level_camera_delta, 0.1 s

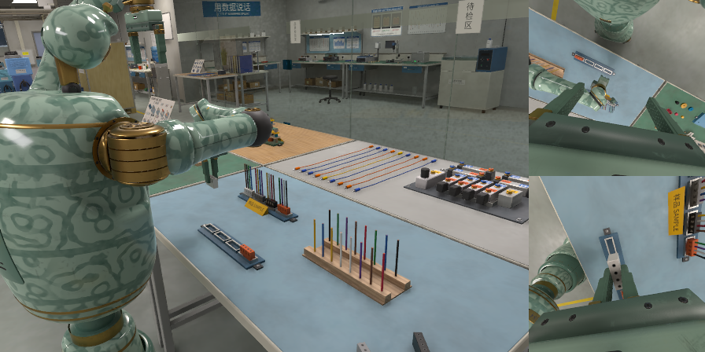R -194 413 1158, 1 100 0, 83 0 56, 16. L -318 36 1103, 0 100 0, -75 0 66, 110. Base. Camera 1405, -2 34 94, 100 6 0

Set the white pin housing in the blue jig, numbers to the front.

R498509500500500500485 L500500500 B500500500
